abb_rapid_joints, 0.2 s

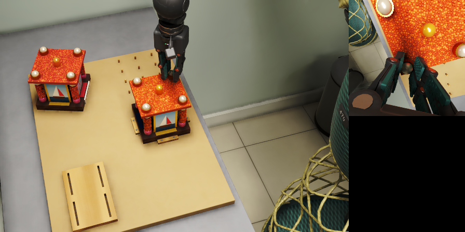R joints 141 48 37 125 -68 -65 -9, 594 -246 163, -1 1 -100, 91 -42 -1, 21. Torso joints 595. Camera 691 693 1077, -7 -64 -76, -99 11 0
MoveAbsJ [140.8,48.1,36.8,124.6,-67.7,-64.7,-9.4], vmax, fine, tool0;
g_MoveTo 21.0;
Set_torso [595.1];

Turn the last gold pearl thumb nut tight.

MoveAbsJ [143.2,45.7,33.5,124.8,-66.0,-62.1,16.6], vmax, fine, tool0;
g_MoveTo 15.2;
